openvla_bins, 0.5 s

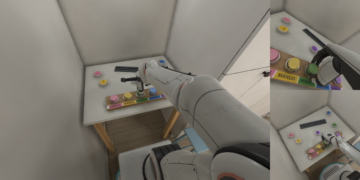R 36 3 743, 0 67 74, -3 -74 67, 39, tips 22 35 176, 34 95 179, 9 96 178, -14 60 82, -30 58 75. Camera 622, 0 -67 -74

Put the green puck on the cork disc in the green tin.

128 133 134 128 128 128 84 127 121 129 129 135 129 128 131 128 128 128 128 128 128 128
